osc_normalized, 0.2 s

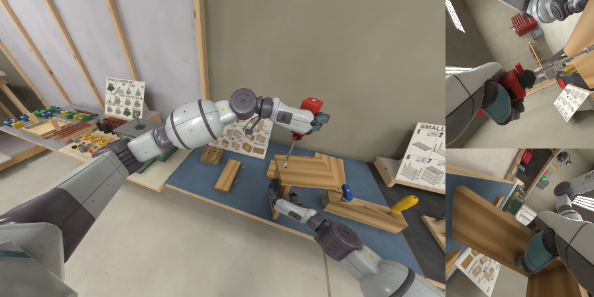R 667 -44 933, 94 33 1, -33 94 0, 11, tips 20 39 153, 35 70 155, 6 71 154. L 717 -99 1230, 70 -71 -9, 70 71 -6, 0, tips 13 -54 142, 28 -39 132, 7 -43 97. Base. Head 22 38. Camera 199 32 1447, 73 29 -62, 37 -93 0

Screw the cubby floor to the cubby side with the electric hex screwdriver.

[0.000, 0.000, 0.000, 0.000, 0.000, 0.000, 1.00, 0.000, 0.000, 0.000, 0.003, 0.015, 0.013, 0.000, 0.000, 0.000, -0.001, 0.003, 0.054, 0.000, 0.000, 0.000, 1.00, 0.000, 0.000, 0.000, 0.000, 0.000, 0.000, 0.000, 0.000, 0.000, 0.000, 0.000, 0.000, 0.000, 0.000]
